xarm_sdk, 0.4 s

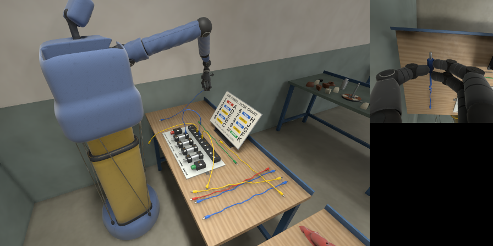R 123 -997 1071, 0 2 -100, -98 18 1, 4, tips 0 -16 159, 15 12 160, -15 10 161. Base. Camera -1199 88 1847, 70 -44 -57, -55 -84 -2
arm.set_servo_cartesian([123.5, -997.2, 1071.3, 179.6, 0.9, -100.4])
arm.set_gripper_position(25)
arm.move_thumb(0.0, -16.0, 158.7)
arm.move_index(15.2, 12.1, 159.8)
arm.move_middle(-15.2, 9.8, 160.5)
base.move(0.0, 0.0, 0.0)

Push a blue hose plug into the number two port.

arm.set_servo_cartesian([110.4, -1071.2, 982.1, 179.7, 0.2, -100.3])
arm.set_gripper_position(0)
arm.move_thumb(0.0, -7.4, 153.7)
arm.move_index(15.2, 4.5, 156.0)
arm.move_middle(-15.2, 3.0, 156.5)
